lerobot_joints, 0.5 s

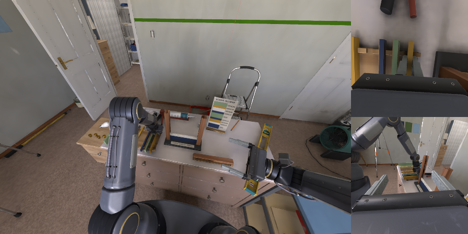R joints 22 6 -9 132 66 82 24, 338 -143 311, 29 95 -7, 94 -28 18, 110. L joints -7 51 -25 89 7 19 -15, 597 272 27, 34 0 -94, 0 -100 0, 11. Torso joints 521. Base. Camera 54 17 740, 72 15 -68, 20 -98 0
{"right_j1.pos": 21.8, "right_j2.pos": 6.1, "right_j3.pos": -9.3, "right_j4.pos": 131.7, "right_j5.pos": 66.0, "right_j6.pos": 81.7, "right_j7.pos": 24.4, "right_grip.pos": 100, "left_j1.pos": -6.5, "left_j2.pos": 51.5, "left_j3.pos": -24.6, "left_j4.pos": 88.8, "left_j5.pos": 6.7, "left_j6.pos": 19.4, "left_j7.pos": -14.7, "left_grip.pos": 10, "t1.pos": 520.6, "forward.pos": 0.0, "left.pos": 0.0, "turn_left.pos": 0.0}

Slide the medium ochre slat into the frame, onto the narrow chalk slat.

{"right_j1.pos": 21.8, "right_j2.pos": 6.1, "right_j3.pos": -9.3, "right_j4.pos": 131.7, "right_j5.pos": 66.0, "right_j6.pos": 81.7, "right_j7.pos": 24.4, "right_grip.pos": 100, "left_j1.pos": -9.5, "left_j2.pos": 46.6, "left_j3.pos": -26.3, "left_j4.pos": 89.8, "left_j5.pos": 5.5, "left_j6.pos": 23.2, "left_j7.pos": -14.0, "left_grip.pos": 0, "t1.pos": 520.7, "forward.pos": 0.0, "left.pos": 0.0, "turn_left.pos": 0.0}
